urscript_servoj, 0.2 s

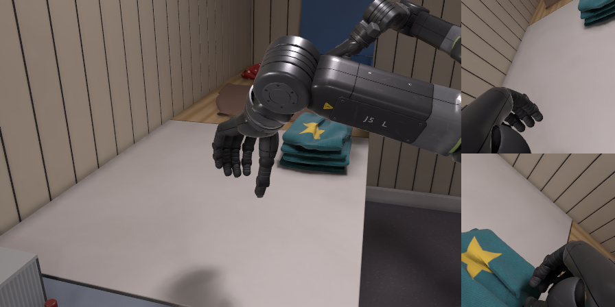R joints 127 64 -100 130 75 -85 76, 437 -249 192, -1 0 -100, 98 -18 -1, 12, tips 15 33 124, 21 60 125, 4 61 125, -13 61 121, -28 63 110. L joints 101 46 -76 54 114 -79 -58, 630 325 183, 8 -3 -100, -43 90 -6, 52, tips 15 -14 124, 21 -80 125, 4 -80 125, -13 -80 122, -28 -83 109. Torso joints 207. Base. Camera 597 944 479, 10 -92 -38, -99 -10 -1
servoj([2.2135, 1.1233, -1.7445, 2.2666, 1.3041, -1.4906, 1.3183]) # right
rq_move(222) # right
set_thumb([0.015, 0.033, 0.124]) # right
set_index([0.021, 0.060, 0.125]) # right
set_middle([0.004, 0.061, 0.125]) # right
set_ring([-0.013, 0.061, 0.121]) # right
set_little([-0.028, 0.063, 0.110]) # right
servoj([1.7583, 0.8056, -1.3262, 0.9359, 1.9948, -1.3824, -1.0058]) # left
rq_move(117) # left
set_thumb([0.015, -0.014, 0.124]) # left
set_index([0.021, -0.080, 0.125]) # left
set_middle([0.004, -0.080, 0.125]) # left
set_ring([-0.013, -0.080, 0.122]) # left
set_little([-0.028, -0.083, 0.109]) # left
set_torso([0.207])
set_base([0.000, 0.000, 0.0000])

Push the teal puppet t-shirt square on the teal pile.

servoj([2.2114, 1.1299, -1.7447, 2.2599, 1.3000, -1.5008, 1.3313]) # right
rq_move(223) # right
set_thumb([0.015, 0.033, 0.125]) # right
rq_move(116) # left
set_thumb([0.015, -0.013, 0.124]) # left
set_ring([-0.013, -0.081, 0.122]) # left
set_base([0.000, 0.000, 0.0001])
